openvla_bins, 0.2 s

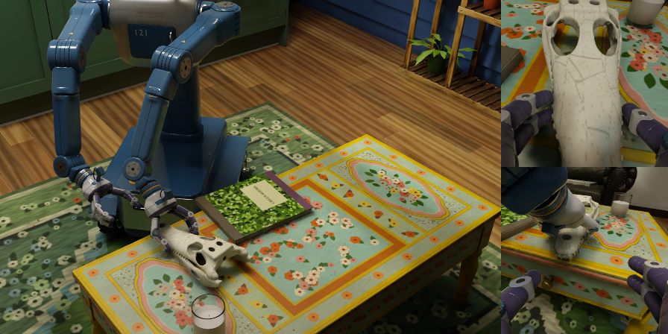R -367 131 1802, 75 59 -29, -56 34 -75, 97, tips 0 -57 145, 12 57 147, -12 57 147. L -195 201 1749, 54 83 -13, -71 38 -59, 77, tips 0 51 145, 12 -43 147, -12 -42 147. Camera 1181, 1 -83 -56

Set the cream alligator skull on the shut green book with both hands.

128 128 128 128 128 128 197 128 128 128 128 128 128 128 128 128 128 128 128 128 128 128 255 128 141 128 128 113 128 128 113 128
